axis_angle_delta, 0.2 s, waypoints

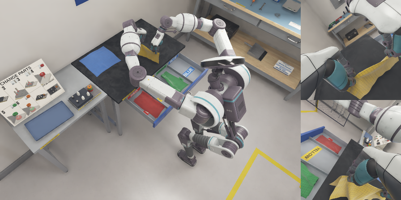R 730 -89 972, 1 1 -100, -1 100 1, 0, tips 19 51 154, 29 65 156, 5 56 152. L 895 -83 969, 0 -1 -100, -1 100 -1, 0, tips 22 -40 152, 31 -57 153, 7 -54 151. Base. Camera -5 928 2158, 31 -44 -84, -75 -66 7

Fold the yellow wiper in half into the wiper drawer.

right position: -0.1 0.3 1.4; thumb: 0.5 3.1 -1.4; index: 0.0 -2.4 -1.0; middle: 0.2 -0.5 -0.3
left position: 0.1 0.3 1.5; rotation: 0.23 0.08 0.97 0.3; thumb: 0.3 -2.7 -0.9; index: -0.2 1.6 -0.8; middle: 0.0 0.2 -0.2
base: 0.0 0.0 0.0
